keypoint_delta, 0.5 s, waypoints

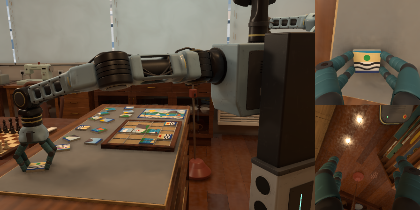R 557 131 1437, 0 100 0, -90 0 -43, 112, tips 19 -66 131, 19 66 131, -19 66 131, -19 -66 131. L -395 373 803, 0 100 0, 99 0 16, 50, tips 19 32 130, 19 -35 131, -19 -34 131, -19 33 131. Base. Camera 397, 0 22 97, 100 2 0

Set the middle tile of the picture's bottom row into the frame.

R500500500499500500500500500 L531468521484501503514501498t500489498i500521496m500521495r500480495 B500500500
